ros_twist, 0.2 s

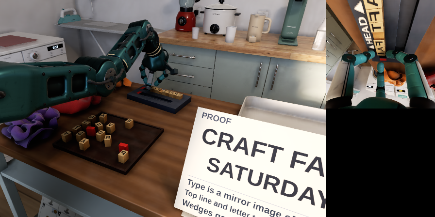R 763 84 50, 20 30 -93, -76 65 4, 30, tips 0 -25 152, 21 12 152, -18 10 151. Base. Camera 2 -355 406, 79 39 -47, 45 -89 2

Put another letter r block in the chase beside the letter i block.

twist: {linear: {x: 0.000, y: 0.000, z: 0.002}, angular: {x: 0.00, y: 0.00, z: 0.00}}
gripper: {position: 0.032}
thumb: {thumb_x: 0.000, thumb_y: 0.000, thumb_z: 0.000}
index: {index_x: 0.000, index_y: 0.000, index_z: 0.000}
middle: {middle_x: 0.000, middle_y: 0.000, middle_z: 0.000}
cmd_vel: {linear: {x: 0.000, y: 0.000}, angular: {z: 0.00}}
